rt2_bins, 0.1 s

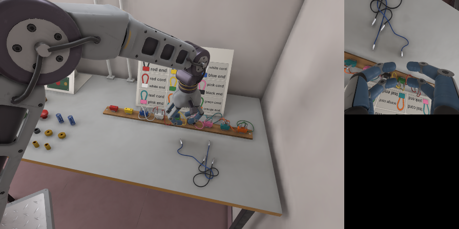R 907 166 121, 1 5 -100, -96 27 0, 19, tips 18 -18 131, 18 18 131, -18 18 130, -18 -17 130. Camera 601 -259 622, 38 63 -67, 87 -49 3

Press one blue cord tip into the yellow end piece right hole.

0 127 126 122 128 127 118 216 128 128 128 128 128 128 128 128 128 128 128 128
